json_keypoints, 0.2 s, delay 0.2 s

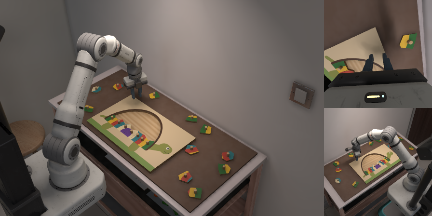R 606 209 877, 1 3 -100, 95 -30 0, 26. Base. Camera -346 -1012 2068, 52 57 -64, 72 -70 -3
{"arm": {"points": [604.1, 205.2, 996.8, 583.5, 215.8, 876.8, 627.7, 201.7, 877.0]}, "base": [0.0, 0.0, 0.000]}

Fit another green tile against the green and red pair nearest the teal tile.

{"arm": {"points": [668.3, 303.7, 995.8, 646.3, 313.0, 875.9, 692.4, 307.4, 876.0]}, "base": [0.2, 0.0, 0.000]}
